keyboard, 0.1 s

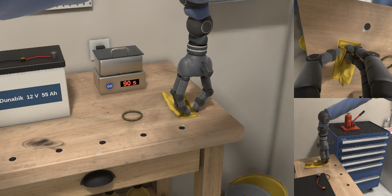R 129 522 1032, -7 100 -2, -93 -7 -35, 14, tips 0 -19 176, 15 18 178, -15 18 178. Camera 546, -1 43 90, 100 2 0

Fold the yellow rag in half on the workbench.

> z5
